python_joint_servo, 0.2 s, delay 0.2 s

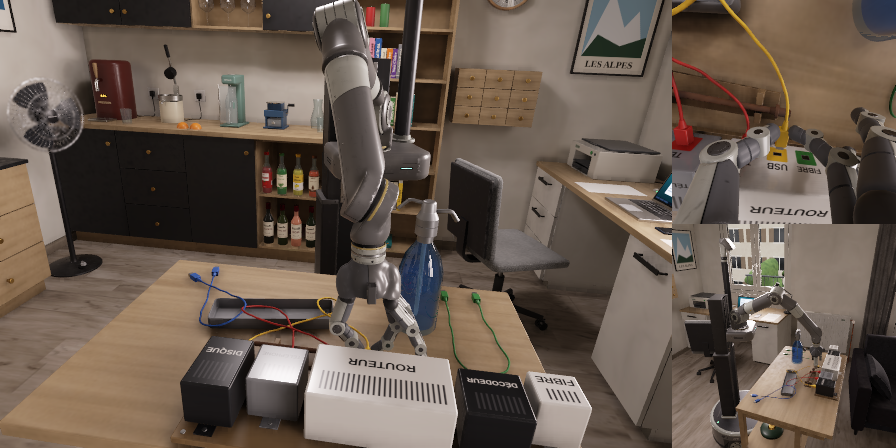R joints 31 55 21 89 -35 43 -90, 663 -155 865, 7 4 -100, 19 98 5, 10, tips 0 -17 174, 30 96 176, 0 16 176, -30 95 176. Torso joints 835. Base. Camera 1278 -367 1354, -91 21 -36, 21 98 4
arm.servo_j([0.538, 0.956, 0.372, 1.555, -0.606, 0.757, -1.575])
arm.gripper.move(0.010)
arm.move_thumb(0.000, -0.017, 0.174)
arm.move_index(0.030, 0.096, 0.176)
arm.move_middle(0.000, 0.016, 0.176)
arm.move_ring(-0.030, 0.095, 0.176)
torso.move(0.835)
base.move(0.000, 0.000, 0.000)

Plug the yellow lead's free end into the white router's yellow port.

arm.servo_j([0.533, 0.969, 0.371, 1.530, -0.607, 0.765, -1.579])
arm.gripper.move(0.000)
arm.move_thumb(0.000, 0.019, 0.152)
arm.move_index(0.030, 0.095, 0.176)
arm.move_middle(0.000, -0.038, 0.136)
arm.move_ring(-0.030, 0.094, 0.177)
